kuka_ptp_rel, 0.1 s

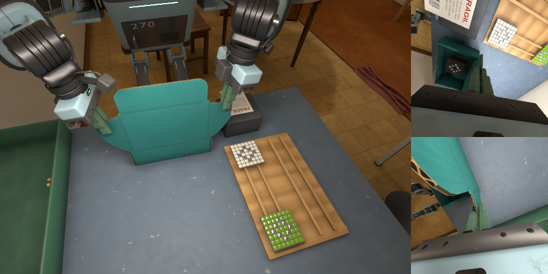R joints 142 25 -101 57 -67 87 -45, 668 -188 976, 7 20 -98, 98 -22 3, 3. L joints 133 11 -75 45 92 -99 -45, 679 106 996, 7 -20 -98, 99 17 3, 3. Torso joints 307. Base. Camera 1056 -58 1404, -57 17 -81, 26 96 2

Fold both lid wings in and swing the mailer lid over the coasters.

R: PTP_REL {A1 0.22, A2 0.51, A3 -0.32, A4 1.39, A5 -0.32, A6 -0.84, A7 3.11}
R: GRIP(6.1)
L: PTP_REL {A1 -0.34, A2 0.75, A3 -0.01, A4 1.82, A5 -0.34, A6 0.46, A7 3.28}
L: GRIP(6.2)
